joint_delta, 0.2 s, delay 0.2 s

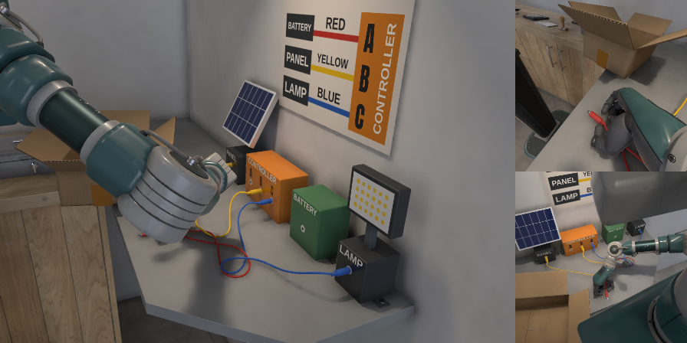R joints 47 48 -81 102 -76 62 135, 312 -59 911, -46 -1 -89, -3 100 1, 12, tips 17 28 106, 18 67 108, 6 43 74, -10 40 65, -22 39 60. Torso joints 843. Base. Camera 87 -869 1410, 48 79 -38, 86 -51 3

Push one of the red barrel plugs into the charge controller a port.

R498502497503489494501501t501500500i500500500m500500499r500500502l500500500
